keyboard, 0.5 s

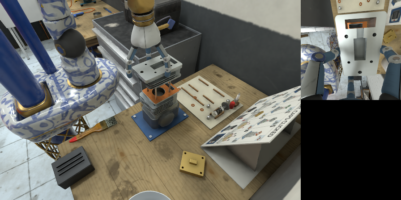R -19 328 466, 5 100 6, 1 5 -100, 106, tips 0 -33 148, 57 50 144, -65 38 147. Base. Camera 622, -3 73 68, 100 4 0

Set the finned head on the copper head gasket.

> f25 q1 x15
